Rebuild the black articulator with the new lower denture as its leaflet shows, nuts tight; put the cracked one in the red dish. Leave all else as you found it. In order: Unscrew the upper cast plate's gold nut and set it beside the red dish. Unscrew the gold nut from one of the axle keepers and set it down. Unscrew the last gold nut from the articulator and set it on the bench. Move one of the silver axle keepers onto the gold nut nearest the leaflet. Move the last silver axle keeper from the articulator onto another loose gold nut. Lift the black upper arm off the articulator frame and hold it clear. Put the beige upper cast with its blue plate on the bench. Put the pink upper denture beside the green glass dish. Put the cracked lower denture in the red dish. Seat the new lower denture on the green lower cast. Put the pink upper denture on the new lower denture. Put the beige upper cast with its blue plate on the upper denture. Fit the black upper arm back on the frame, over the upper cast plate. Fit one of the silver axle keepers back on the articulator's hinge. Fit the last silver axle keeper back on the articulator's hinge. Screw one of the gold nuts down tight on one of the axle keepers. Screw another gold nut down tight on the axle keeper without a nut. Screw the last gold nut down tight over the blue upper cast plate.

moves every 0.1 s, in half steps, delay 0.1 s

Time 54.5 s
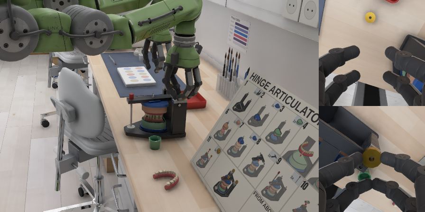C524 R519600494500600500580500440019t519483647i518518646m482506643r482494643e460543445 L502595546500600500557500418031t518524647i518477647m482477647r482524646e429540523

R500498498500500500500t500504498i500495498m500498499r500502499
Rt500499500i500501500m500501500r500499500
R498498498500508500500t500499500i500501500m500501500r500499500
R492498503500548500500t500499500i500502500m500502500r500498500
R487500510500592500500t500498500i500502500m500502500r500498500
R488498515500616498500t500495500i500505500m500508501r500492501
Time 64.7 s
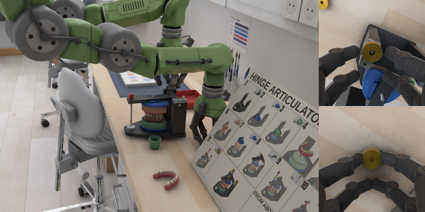C524 R540632484500600500574500433018t518483646i518517646m482506642r482494642e475553446 L512600520500600500558500419031t518524647i518477647m482477647r482524646e435548516

Lt500495500i500505500m500505500r500492500
Lt500495500i500505500m500505500r500496500
Lt500495500i500505500m500505500r500495500
Lt500495500i500506500m500505500r500495500
Lt500495498i500507497m500506497r500494498
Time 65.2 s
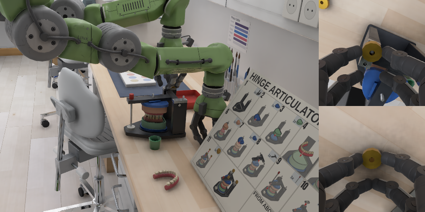C524 R540632484500600500574500433018t518483646i518517646m482506642r482494642e475553446 L512600520500600500558500419021t518518647i518481647m482483647r482517646e435548516

Lt500491496i500515494m500512495r500488495
Lt500486493i500521490m500517492r500483492
L500498498500492500500t500487494i500520491m500513494r500487494
L503498494502450500500t500485495i500521492m500509497r500491497
L509498491502406500500t500486495m500508497
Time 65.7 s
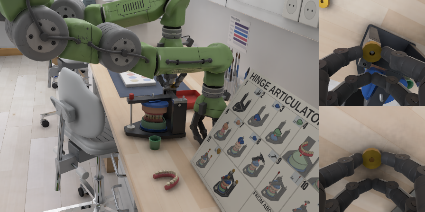C524 R540632484500600500574500433018t518483646i518517646m482506642r482494642e475553446 L512600520500600500568500427019t518517646i518483646m482494642r482506642e436549516

L515498490500380498500
L517498492500376498500
L518498498500374500500
L516498502500374500500
L515498506500374500500
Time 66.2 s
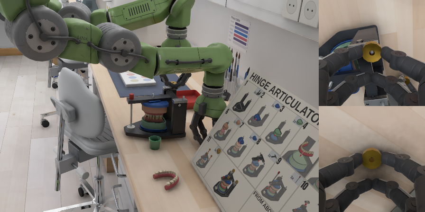C524 R540632484500600500574500433018t518483646i518517646m482506642r482494642e475553446 L517600519500600500596500527019t518517646i518483647m482494643r482506643e441553516

L513498511502374500500
L512498513502376500500
L508498515500376500500
L504498518500374500500
L500498518500374500500
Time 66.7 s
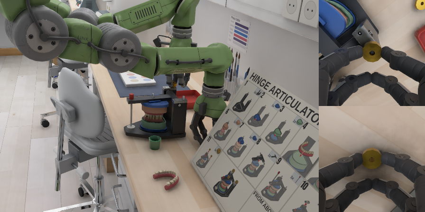C524 R540632484500600500574500433018t518483646i518517646m482506642r482494642e475553446 L520600522499600500518500598019t518517647i518483647m482494643r482506643e445558518

L496498519500376500500
L492498517500376500500
L488496515502374500500e497508506
Rt501515494i499479491 L483498512502374500500e492502503
Ri499479491 L481498508500374500500e488500503
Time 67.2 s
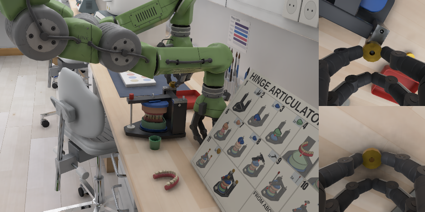C524 R540632484500600500574500433018t518483646i518517646m482506642r482494642e475552446 L518600527500600500420500560019t518517647i518483647m482494643r482506643e445561519

Ri499479491 L481498506500376500500
Ri499479491 L480498500500376500500
Ri499479491 L479498496500374500500
Ri499479491 L479498492500374500500
Ri499479491 L483498490500382500500
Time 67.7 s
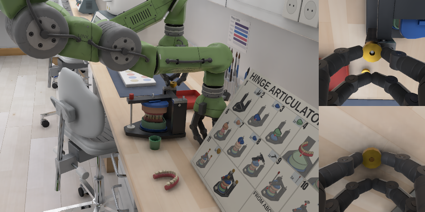C524 R540632484500600500574500433018t519483646i518517646m482506642r482494642e475552446 L513600527500600500411500454019t518517647i518483647m482494643r482506643e441565519

Ri499479491 L489498491500424500500
Ri499479491 L494496497500470500500
Ri499479491 L498498498
Ri499479491
Ri499479491
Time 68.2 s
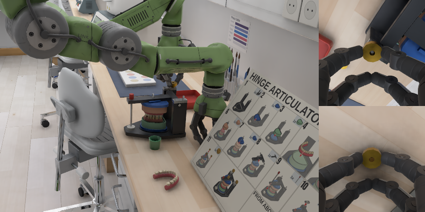C524 R540632484500600500574500433018t519483646i518517646m482506642r482494642e475552446 L512600526500600500431500427019t518517647i518483647m482494643r482506643e440566519

Rt500511496i499484494m500494497r500506497 Lt500489496i500516494m500506497r500494497
Rt500504499i500494498m500498499r500502499 Lt500496499i500506498m500502499r500498499
R498500498500498500500t500499500i500501500m500501500r500499500 L498498498500498500500t500501500i500499500m500499500r500501500
Rt500499500i500501500m500501500r500499500 Lt500501500i500499500m500499500r500501500
R498496498500500500500t500498500i500502500m500502500r500498500 L498498500500508500500t500502500i500498500m500498500r500502500
R498486498t500498500i500502500m500502500r500498500 L504498504500550500500t500502500i500498500m500498500r500502500
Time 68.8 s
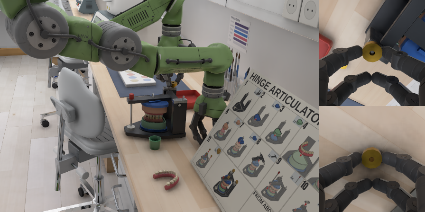C524 R540632484500600500575500434023t519481647i518520647m482508643r482492643e475552446 L512600526500600500430500428023t518519647i518480647m482492643r482507643e440565519

R498476498500508500500t500495500i500505500m500508501r500492501 L511498507500592500500t500505500i500495500m500492501r500508501
R496470500500540500500t500490500i500510500m500517503r500483503 L515498506500614500500m500489502r500512502
R494470501500576500500t500487500i500513500m500522503r500478503 L515498504500620500500t500502500i500498500m500489503r500512503
R486462502500602500500m500518502r500482502 L516498500500622500500m500492502r500509502
R478450502500614500500m500511501r500489501 L515498494500620500500m500495502
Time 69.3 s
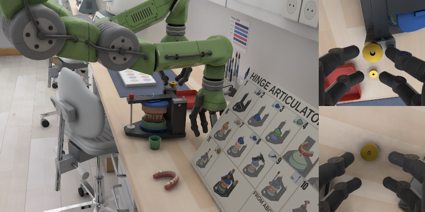C524 R539625485500600500538500407049t519467647i518532647m482528646r482472646e473552445 L516600527499600500401499515032t518524647i518476647m482480646r482520646e443561519

R462432504500618500500 L513498490500620498500m500497501r500503501
R450422506500616500500 L511498489500620498500
R452432499498616502500 L508498485500620498500m500499500
R465450492498618502500m500501500r500499500 L506498481500620500500
R476468487498620502500 L504498481500620500500
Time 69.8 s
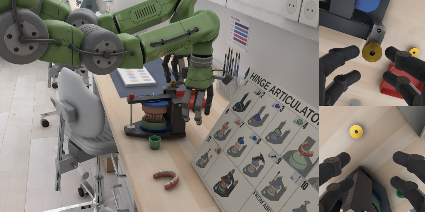C524 R530609485501600500439501421052t519466647i518534647m482533646r482467646e465554442 L519600524500600500466500594031t518524647i518476647m482477647r482523647e445556518

R484478486500620502500 L502498482500620500500
R488484481500618502500 L496500480500620500500
R490486479500618502500 L492498481500620500500
R489488475498620502500 L486498483500620500500
R489486473498620500500 L485498488500620498500
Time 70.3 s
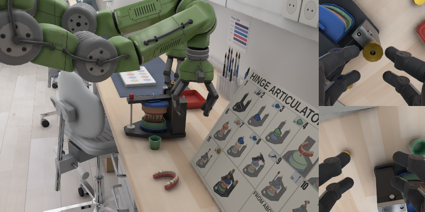C524 R527604480500600500401500516052t519466647i518534647m482534646r482466646e462557440 L519600520499600500566500575031t518524647i518476647m482477647r482523647e443552516

R491484471500618500500 L481500490498620500500
R490484469500618500500 L481498494500620500500
R490486465500620502500 L479498496500620500500
R491486461500620502500 L480500500500622500500
R491484459500618502500 L480500504500622500500
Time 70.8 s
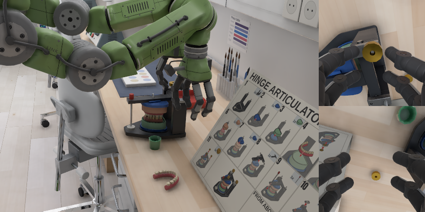C524 R525601471500600501466500594052t519466647i518534647m482534646r482466646e460561436 L514600518500600500598500478031t518524647i518476647m482477647r482523647e438549516

R491484457498618502500 L483498508500612500500
R491484457498620500500 L489498505500572500500e492478501
R491484457498618500500 L494498503500528500500
R491486461500618500500
R492488463500616502500 L498498498500500500500
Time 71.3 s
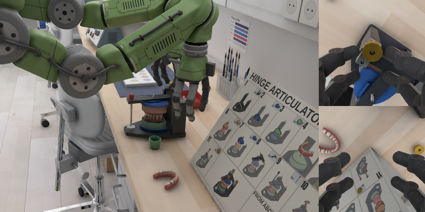C524 R523597460500600500566500575052t519466647i518534647m482534646r482466646e457562432 L512600520500600500572500431031t518524647i518476647m482477647r482523647e435545516

R493490473500600502500 L500498498
R496492482498580500500
R497496492498546500500
R498498498500518500500
hold
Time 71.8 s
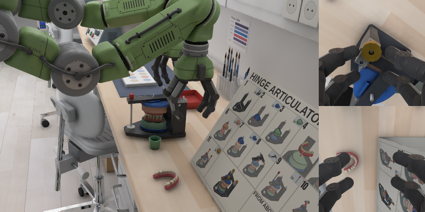C524 R522595456500600500596500526052t519466647i518534647m482534646r482466646e455560430 L512600519500600500572500431031t518524647i518476647m482477647r482523647e435545516

hold
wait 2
Lt500494499i500506499m500505500r500495500
hold
Lt500494500i500506500m500505500r500495500
R498498500 Lt500495500i500501500m500505500r500495500
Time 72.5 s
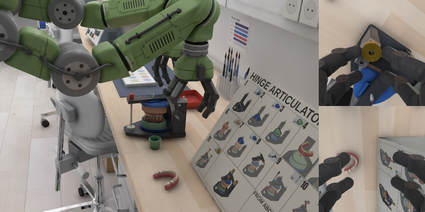C524 R522595456500600500596500527052t519466647i518534647m482534646r482466646e455561430 L512600519500600500572500431022t518518647i518480647m482481647r482519647e435545516

Lt500499500i500502500m500501500r500499500
Lt500495497i500509496m500507497r500493497
Lt500490495i500517493m500514494r500486494
Lt500487494i500521491m500518492r500482492
L500498498500474500500m500512495r500487495
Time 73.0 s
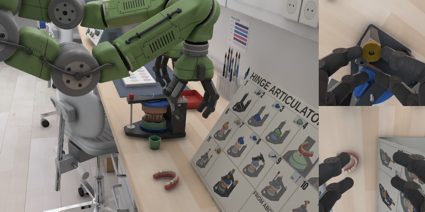C524 R522595457500600500596500527052t519466647i518534647m482534646r482466646e456560430 L512600519500600500572500431019t518517646i518482646m482494642r482506642e435545516

L507498495500428500500t500487495i500521492m500508497
L513498494500394500500t500486495i500520492
L516498496500382500500
L516498498502380498500
L517498504502380500500
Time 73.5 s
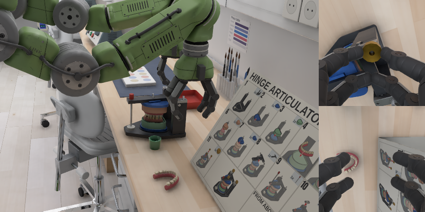C524 R522595456500600500596500527052t519466647i518534647m482534646r482466646e455560430 L516600518500600500600500509019t518517646i518482646m482494642r482506642e440549516

L515498506500380500500
L513498511500380500500
L510498513500380498500
L506498515500380500500
L502498518500380500500
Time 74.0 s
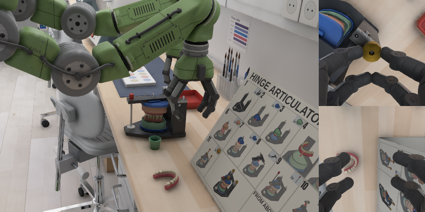C524 R522595457500600500596500527052t519466647i518534647m482534646r482466646e455560430 L519600521500600500540500592019t518517646i518482646m482494642r482506642e444554517

L498498518500380500500
L494498519502380500500e503510506
L492498517500380500500
L488498515500380500500
L483498514500380500500
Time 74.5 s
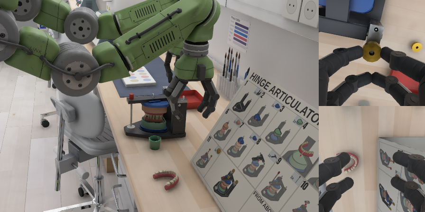C524 R522595456500600500596500527052t519466647i518534647m482534646r482466646e455560430 L519600526500600500439500579019t518517646i518482646m482494642r482506642e444557519

L483498510500380500500
L481498506500378500500e494514503
L480498502500380500500e490506501
Re502502502 L480498498500380500500e486496500
L479498494500380500500e488502497
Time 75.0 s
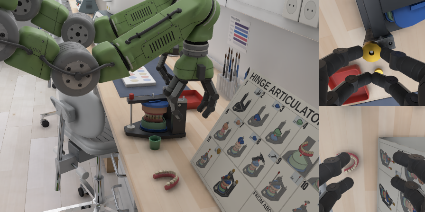C524 R522595457500600500596500527052t519466647i518534647m482534646r482466646e455560430 L514600527500600500401500485019t518517646i518482646m482494642r482506642e441560519

L481498490500380500500e490510497
L485498492500404500500
L491498495500450500500
hold
hold
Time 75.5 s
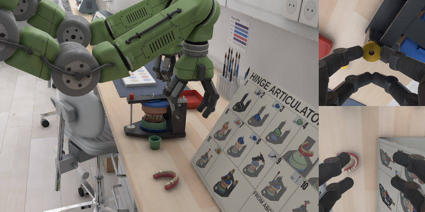C524 R522595456500600500596500527052t519466647i518534647m482534646r482466646e455560430 L512600526500600500431500428019t518516646i518482646m482494642r482506642e439563519

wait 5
Lt500493497i500511496m500504498r500496498
L498498500500498500500t500501500i500501500m500501500r500499500
Li500499500m500499500r500501500
L498498502500508500500t500501500i500498500m500498500r500502500
L503498506500550500500t500501500i500498500m500498500r500502500
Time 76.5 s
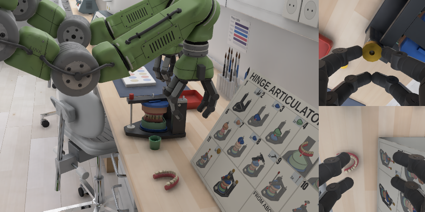C524 R522595456500600500596500527052t519466647i518534647m482534646r482466646e455560430 L512600526500600500430500429023t518519647i518480647m482493643r482508643e439562519

L511498509500592500500t500502500i500497500m500497500r500503500
L515498508500616500500t500505500i500495500m500490502r500510502
L517498504500620500500t500505500m500488503r500512503
L516498500500620500500i500499500m500489503r500511503
L515498494500620500500t501500500m500493502r500507502
